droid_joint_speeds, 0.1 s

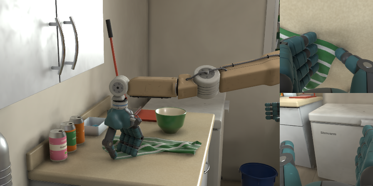R joints 28 35 25 122 -84 -26, 595 -352 850, 52 84 -13, 85 -53 -2, 156, tips 0 -96 181, 43 93 184, 14 93 184, -14 93 184, -43 93 184. L joints 32 72 25 -122 90 52, 360 835 946, 1 0 -100, -23 97 -1, 41, tips 0 35 181, 43 -32 183, 14 -32 183, -14 -32 183, -43 -32 183. Torso joints 552. Camera -901 1495 1521, 84 -50 -23, -51 -86 0

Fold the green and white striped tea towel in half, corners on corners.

[0.00, 0.00, 0.00, 0.00, 0.00, 0.00, 0.00, 0.000, 0.000, 0.000, 0.000, 0.000, 0.000, 0.000, 0.000, 0.000, 0.000, 0.000, 0.000, 0.000, 0.000, 0.000, 0.00, -0.02, -0.03, -0.01, -0.03, -0.01, 0.74, 0.000, 0.000, 0.000, 0.000, 0.000, 0.000, 0.000, 0.000, 0.000, 0.000, 0.000, 0.000, 0.000, 0.000, 0.000, 0.000]
